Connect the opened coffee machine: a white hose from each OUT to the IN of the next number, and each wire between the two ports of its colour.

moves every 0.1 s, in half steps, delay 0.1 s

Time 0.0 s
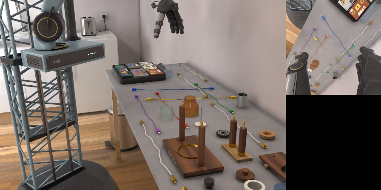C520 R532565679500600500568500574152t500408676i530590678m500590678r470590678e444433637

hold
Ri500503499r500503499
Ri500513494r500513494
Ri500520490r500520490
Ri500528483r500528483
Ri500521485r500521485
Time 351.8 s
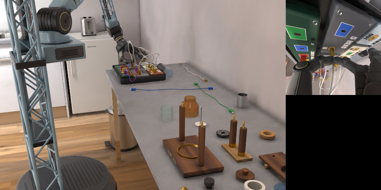C520 R479632789546575453583483554000t500487658i530610668m500509660r470610668e428484759

R502502496
R502498496
R502496496t500502499
R502496496
hold
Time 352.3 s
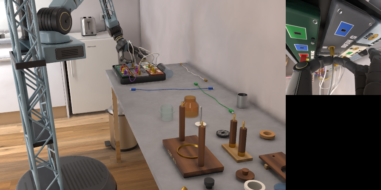C520 R479631788546575453582483554000t500487658i530610668m500509661r470610668e428483759

hold
hold
Rt500501499i500502499m500497498r500501499
Rt500497500i500507495m500503499r500507495
Rt500492499i500512491m500509499r500512491
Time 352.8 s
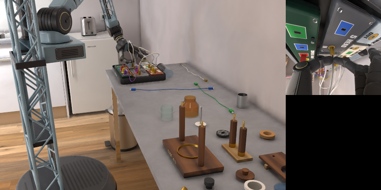C520 R479631788546575453582483554000t500487658i530611668m500509661r470611668e428483758

Rt500491500i500512490m500511500r500513490
Rt500492500m500510500r500508493
Rt500496500m500505500
Ri500502499
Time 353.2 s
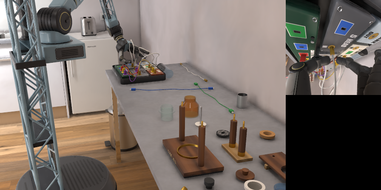C520 R479631788546575453583483554017t500479658i530623658m500519660r470624658e428483758

hold
R493492510
R483480527
R483464545501502503500
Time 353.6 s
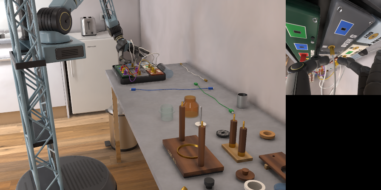C520 R479630789546575453583483554020t500477657i530625656m500521660r470624657e428483758

R497448552505506504500
R523434558511514510500
R551420560518520513500
R583420549521528517500e575482454
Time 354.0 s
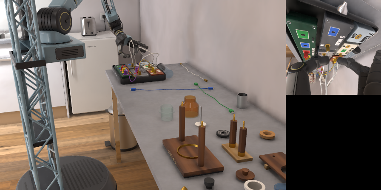C520 R478620799542578454585484549020t500477658i530625657m500521660r470624657e428480757

R608430525524534516500e589490447
R626448496525540517500
R635462473526542515500
R641474456528544511500
